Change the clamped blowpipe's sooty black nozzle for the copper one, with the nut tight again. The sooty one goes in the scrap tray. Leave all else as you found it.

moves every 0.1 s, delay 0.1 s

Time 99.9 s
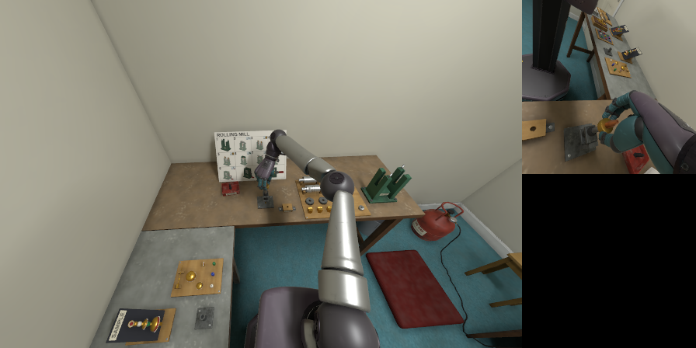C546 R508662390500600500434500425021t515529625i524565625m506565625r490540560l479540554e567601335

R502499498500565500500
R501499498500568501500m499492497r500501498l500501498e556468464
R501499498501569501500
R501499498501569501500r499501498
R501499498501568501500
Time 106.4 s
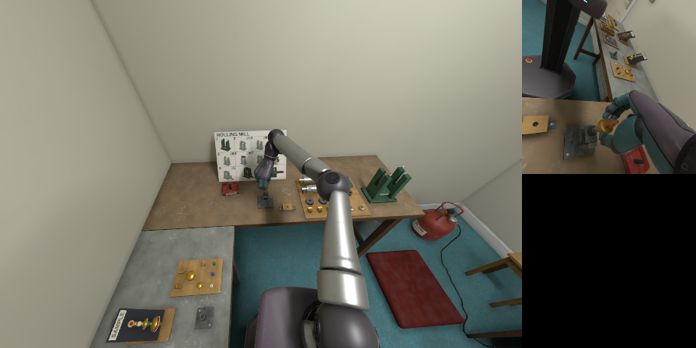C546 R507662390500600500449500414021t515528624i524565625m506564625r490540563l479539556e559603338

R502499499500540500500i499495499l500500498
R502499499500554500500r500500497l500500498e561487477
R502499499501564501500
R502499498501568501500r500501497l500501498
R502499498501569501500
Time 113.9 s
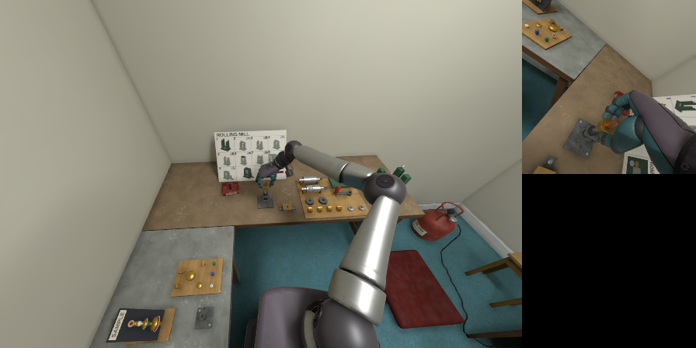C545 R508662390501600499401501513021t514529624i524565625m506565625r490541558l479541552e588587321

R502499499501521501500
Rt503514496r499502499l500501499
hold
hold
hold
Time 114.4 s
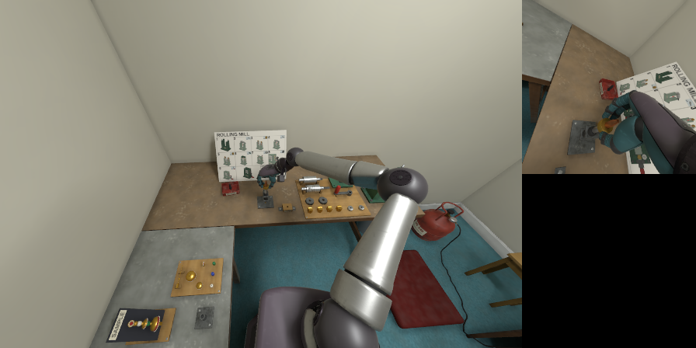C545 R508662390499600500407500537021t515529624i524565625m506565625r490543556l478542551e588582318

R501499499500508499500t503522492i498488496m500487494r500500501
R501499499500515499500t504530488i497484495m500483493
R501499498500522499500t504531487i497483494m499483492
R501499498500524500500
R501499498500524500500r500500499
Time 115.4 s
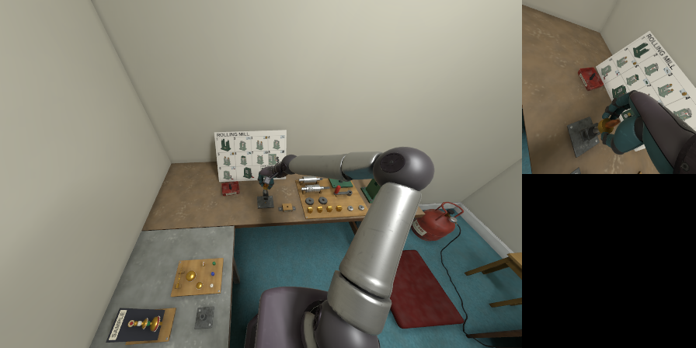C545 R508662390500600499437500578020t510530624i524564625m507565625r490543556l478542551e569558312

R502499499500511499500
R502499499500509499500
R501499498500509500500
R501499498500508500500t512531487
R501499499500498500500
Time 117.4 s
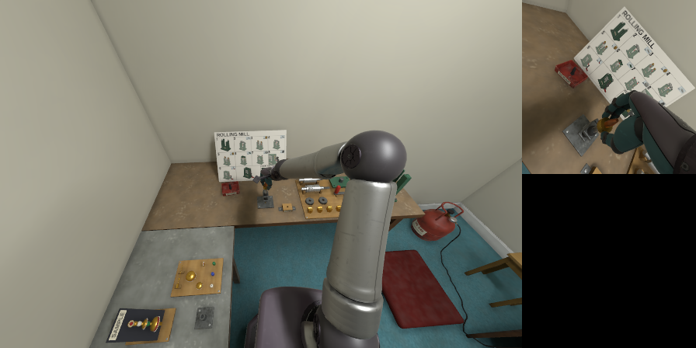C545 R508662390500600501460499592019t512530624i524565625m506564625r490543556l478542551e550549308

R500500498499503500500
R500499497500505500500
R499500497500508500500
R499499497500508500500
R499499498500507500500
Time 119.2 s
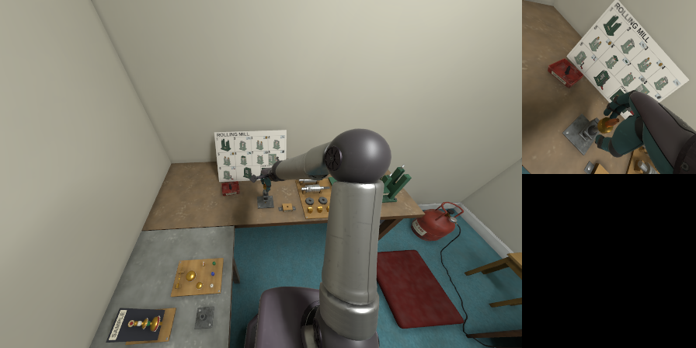C545 R508662390500600500470500595042t518519624i524577625m506575625r490541559l478541553e542547306

R501500499500497500500i500497500m500499500l501499504
R501500499500490500500t498500500i500498500r500500504
R501500499500483500500r500500502l500500502
R501499499500479500500r500500502
R501499499500477500500
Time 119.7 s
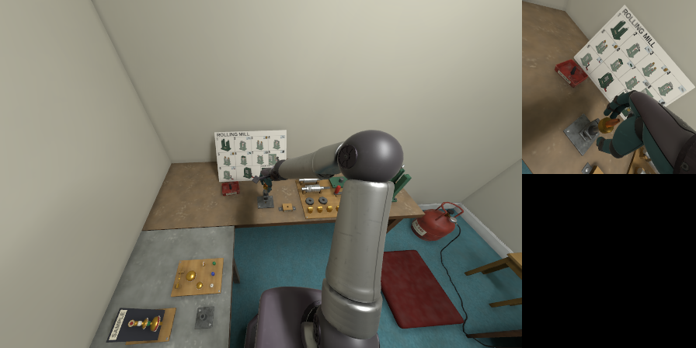C545 R508663390501600500456500590040t515519624i524574625m506574625r490541564l478539558e554551309

R500498499500477500500l501500501
R500498500500477501500r500499501
R501498500500478501500
R501498500500481501500
hold
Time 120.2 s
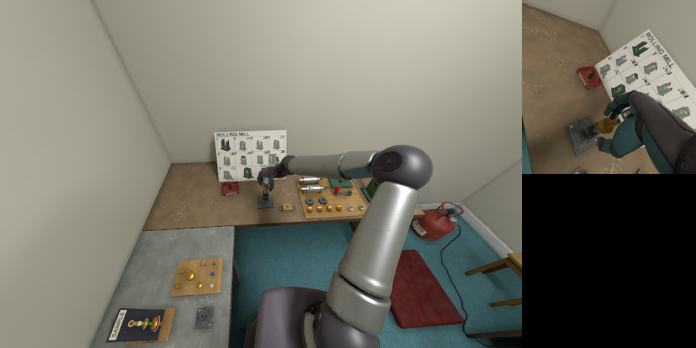C545 R508662390501600500429500571040t515519624i524574625m506574625r490540566l479539559e575563314

hold
hold
hold
hold
R502500499t500503500i500499500m500498500
Rt501511498i500495499m500495498r500501498l500500499
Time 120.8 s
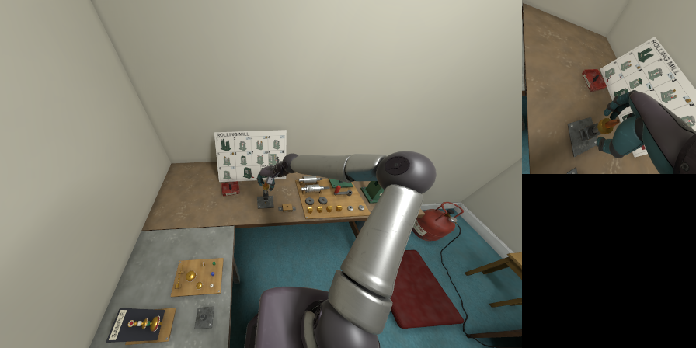C545 R508662390500600500426500568040t515519624i524574625m506574625r490540566l479539559e578565314

Rt500505500i500495500m500495500r500501500l500500501
R501499499t500504500i500496500m500496500
Rt499501501i500497501m500497501r500500501
Rt500503500i500496500m500496500
Rt500504500i500495500m500495500
Rt500504500i500499500m500495500
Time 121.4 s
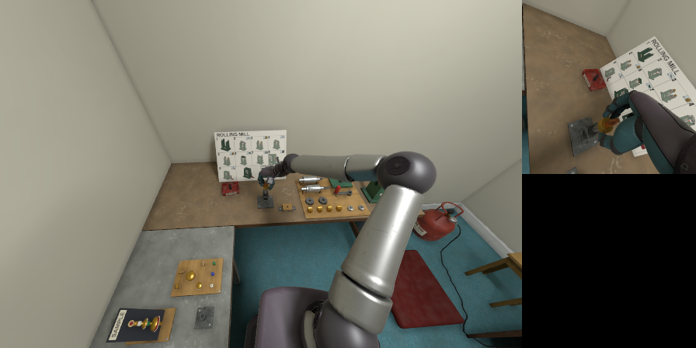C545 R508662390500600500426500568025t515527624i524568626m506567625r490541566l479539560e578566314

Rt500504500m500501500
Rt501511497i499493498m500495498r500500499l500500499
Rt502522492i498487496m500489495r500500497l500500497
Rt503527489i498483494m500484493l501500497
Rr500500497
Rt503527489i498483495m499484494r500500497l501501498
Rt503528489i497483495l501500498
Rt503529488r500500497l500500498
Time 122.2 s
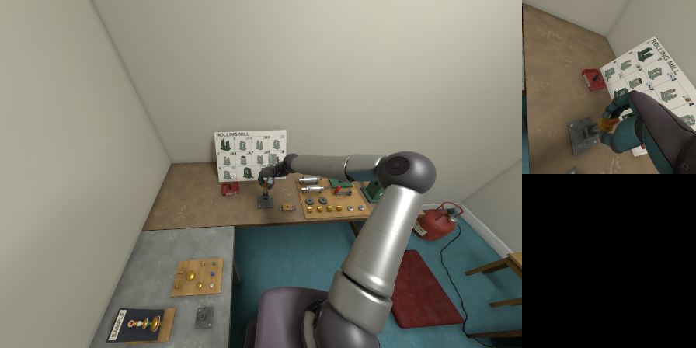C545 R508662390500600500426500568019t516531624i525566625m506565625r490540562l479540556e578566314

Rm500484493r500500497l500500498
Rt503530487i497483494l500500498
R501499499500502500500t503531487i497482494r500501497l500501498
R500499499500505500500
R500499498500509500500
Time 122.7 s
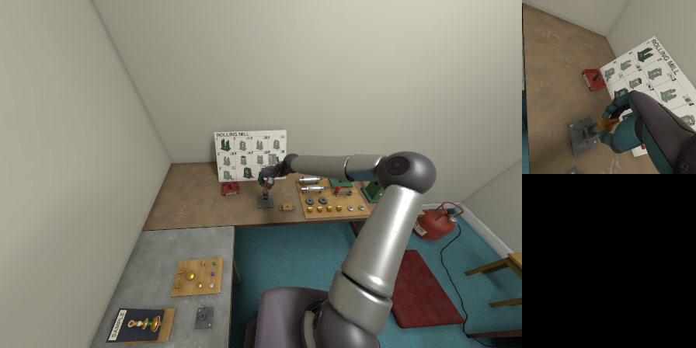C545 R508662390500600500427500568019t515531624i524566625m506565625r490541558l479540553e577565314

R500499498500511500500r500501499l500501498
R501500498500512500500
R501500499500512500500
R501500499500512500500t506531486i497483494r499501499
R501499499500512500500
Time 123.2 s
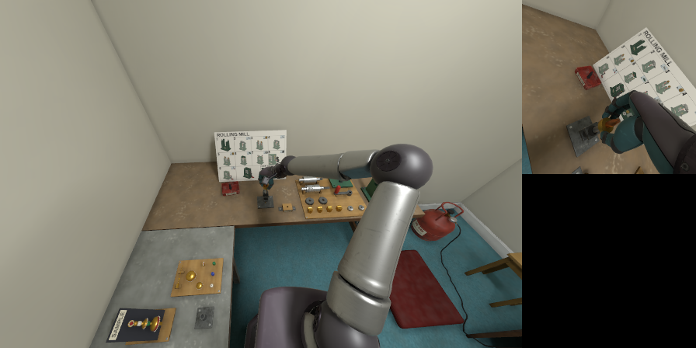C545 R508662390500600500438500579019t512531624i524565625m506566625r490542557l478542551e568557312

R502500499500512500500t509531486m499483492
R502499499500513500500
R502499499500513499500
R502499499500513499500
R501499499500497500500t513531487m499481492
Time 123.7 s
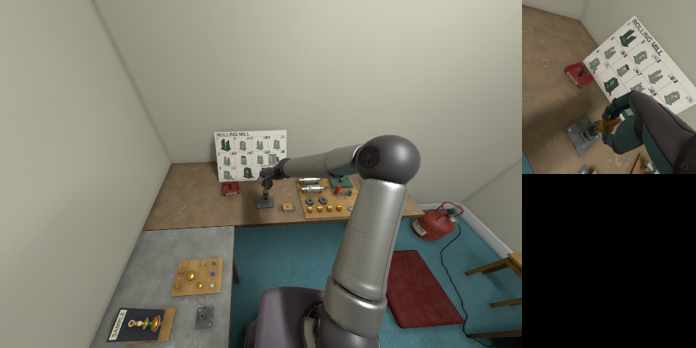C545 R508662390500600500453500588019t509531623i525564625m507566625r490543556l478542551e556551310

hold
Rt516531487i497485495
hold
hold
R501500499500503500500
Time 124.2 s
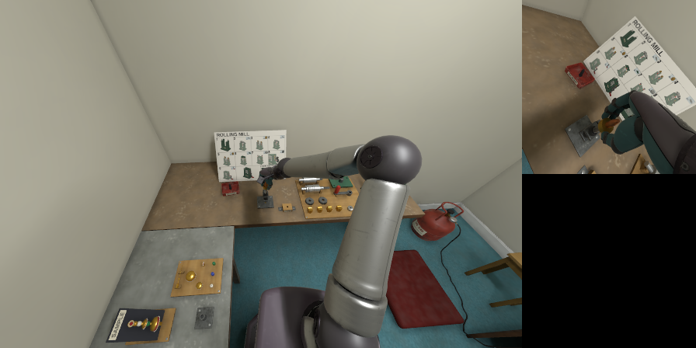C545 R508662390500600500448500586019t511531624i525564625m508566625r490543556l478542551e561553310

R502499499500506500500t514532486i496484494
R502499499500508499500
R502499499500509499500
Rt516532486m497481491
hold
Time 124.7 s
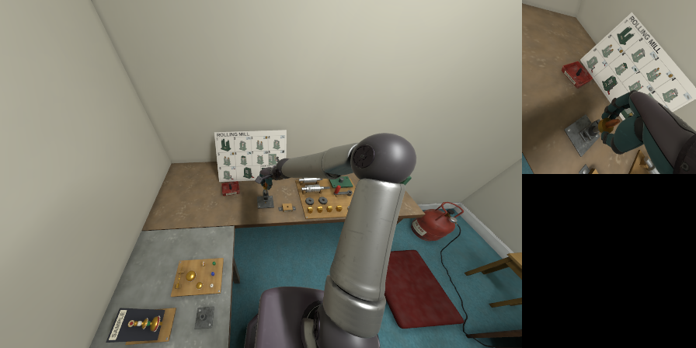C545 R508662390500600500455500589019t511531624i525564625m508566625r490543556l478542551e554551309

hold
R502499499501502500500t517532485i496483494m500482492
Ri496480493m501487495
hold
hold
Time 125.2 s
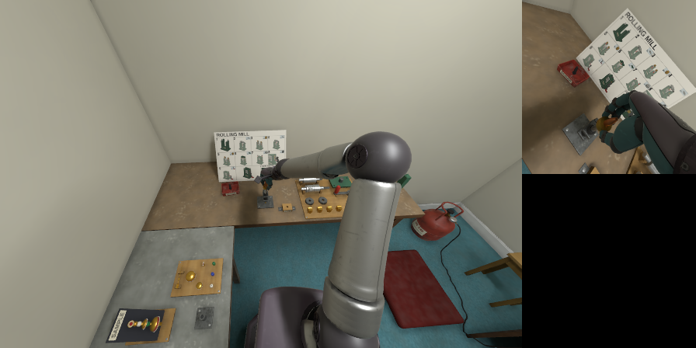C545 R508662390500600501457500590018t516531624i525567626m506563624r490543556l478542551e553550309

R498499498499503500500
R498499498499506500500
R498500498499508500500
R498499497500508501500
R498499497500506501500
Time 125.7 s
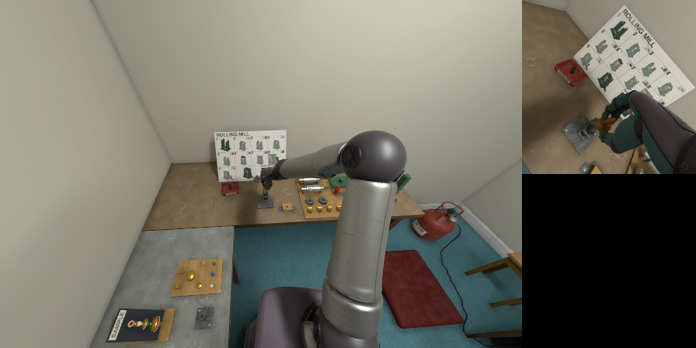C545 R509662390501600500462500593018t515531624i525567626m506563624r490543556l478542551e548549308

hold
R498499498500502500500
hold
hold
Rt514531486i496478492
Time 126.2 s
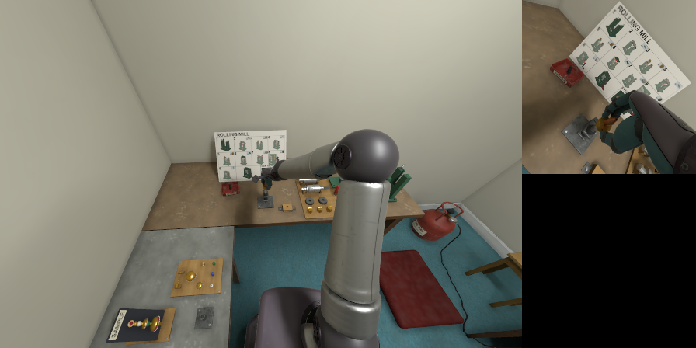C545 R509662390500600500466500594018t514531624i525567626m506563625r490543556l478542551e546548307

R501499499500500500500
hold
hold
hold
R501499499500500500500
hold
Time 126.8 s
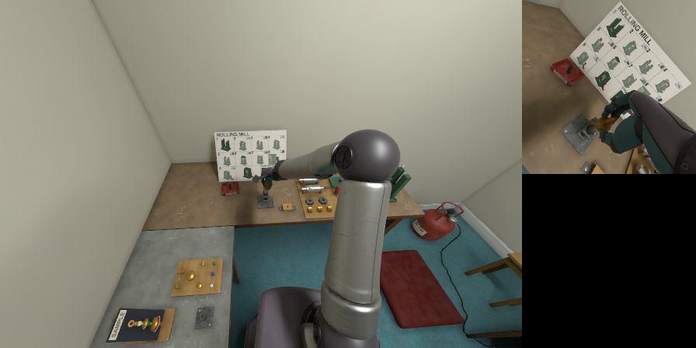C545 R509662390500600501465500594018t515531624i526566626m506562624r490543556l478542551e547548307

hold
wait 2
Rt508517495i497488497m499494498
Rt499500500i500499500m500500501
Rt500498500i500502500m500503500
Rt500496500i500504500m501505500
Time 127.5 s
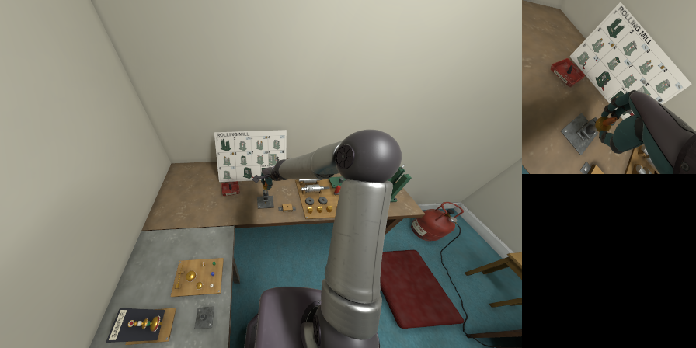C545 R509662390500600501464500593021t514529624i527568626m506563625r490543556l478542551e547548308

Rt501489500i499509500m500511500r500499502l500499501
Rt501488500i498509499m500512500r501497503l501498505
Rt500493500i498504499m500507500r500498506l500499504
Ri498499499m500502500r500499504l501498504
R500493498500501500500t500491500i499508500m500510500r500500503l501499504
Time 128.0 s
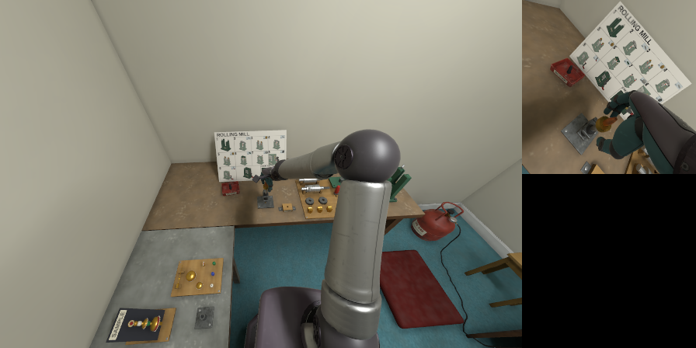C545 R509662390500600500465500594042t515518624i524576625m506575625r490540561l478540555e547548308

R498481498500502500500t500486500i500513500m500515500r500500502l501499504
R497465497r500500502
R497448498i500506500r500500502
R500439495r500500502
R502437489r500500502l500500501
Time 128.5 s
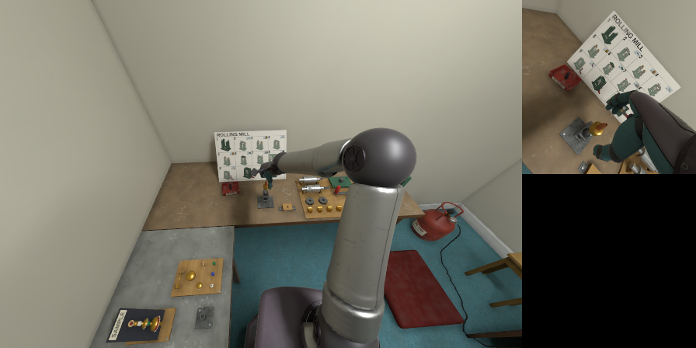C545 R508648390501600501467500594069t515505624i524589625m506589625r490540564l479539559e549543300

R504446482
R505461478
R505477481
R504489488
R502496494
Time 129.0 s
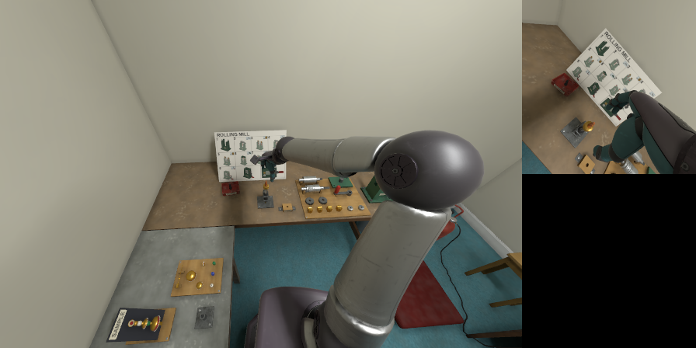C545 R509632383501600501466500594070t515504624i524589625m506589625r490540566l479539560e552537287

hold
hold
hold
R501499499
hold
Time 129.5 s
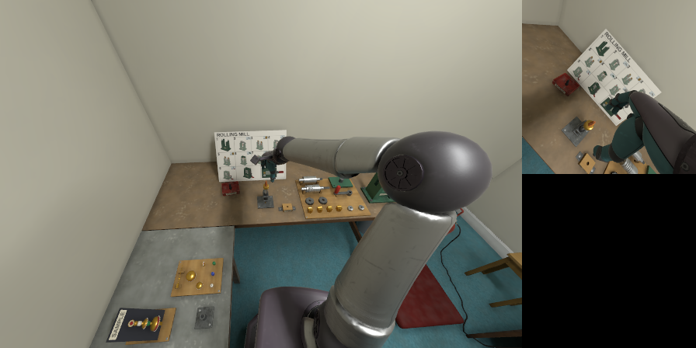C545 R509632383501600500467500594070t515504624i524589625m506589625r490540566l479539560e552537287

hold
hold
hold
hold
hold
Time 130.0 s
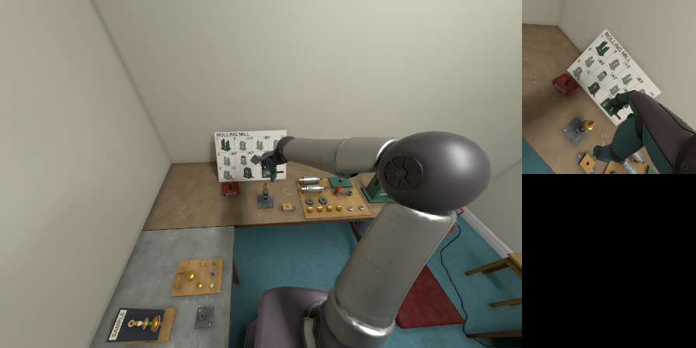C545 R509632383501600500466500594070t515504624i524589625m506589625r490540566l479539560e552537287

done
